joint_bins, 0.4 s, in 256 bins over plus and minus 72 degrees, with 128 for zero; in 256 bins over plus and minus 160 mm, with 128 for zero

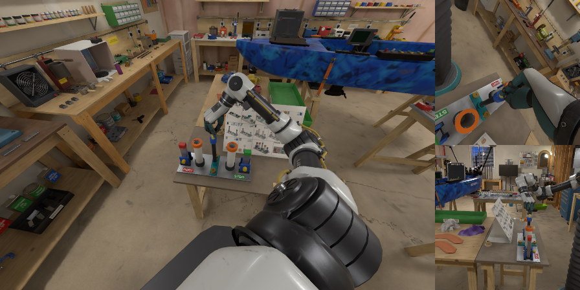R joints 22 60 108 97 -94 -44, 414 -359 1117, 1 0 -100, 34 94 0, 0, tips 16 49 121, 26 49 125, 6 47 123, -10 42 59, -22 40 53. Torso joints 444. Base. Head -41 47. Camera 47 -56 1547, 51 -45 -73, -66 -75 0

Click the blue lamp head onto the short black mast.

129 128 128 129 127 129 0 127 123 130 129 130 129 128 130 129 128 127 129 128 127 129 128 128 128 128 128 128
